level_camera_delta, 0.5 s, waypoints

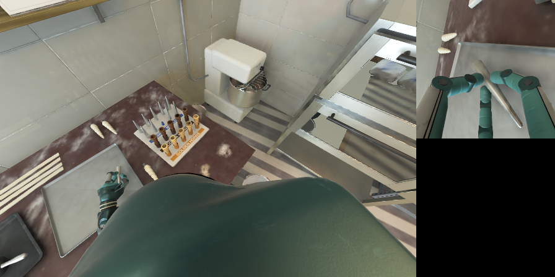R -468 717 194, -28 51 81, 16 86 -49, 14, tips 0 -13 150, 15 8 151, -14 8 152. Base. Camera 1534, 0 86 50, 100 0 0

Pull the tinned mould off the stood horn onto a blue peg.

R496463555473531555487t500500500i494496497m507496496 B500500500
